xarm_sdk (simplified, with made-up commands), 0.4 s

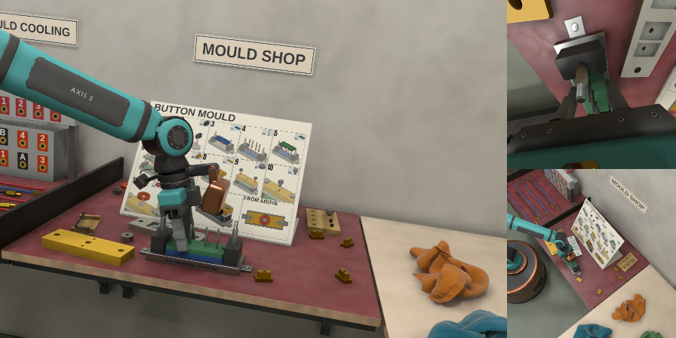R 561 -303 45, 10 -23 -97, 94 33 1, 50. Base. Camera -194 -816 444, 87 43 -24, 47 -88 11
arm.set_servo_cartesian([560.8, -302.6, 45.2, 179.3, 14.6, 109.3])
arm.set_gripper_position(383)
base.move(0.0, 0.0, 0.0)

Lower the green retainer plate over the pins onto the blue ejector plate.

arm.set_servo_cartesian([561.0, -302.5, 44.5, 179.3, 14.5, 109.3])
arm.set_gripper_position(599)
base.move(0.1, -0.2, 0.0)
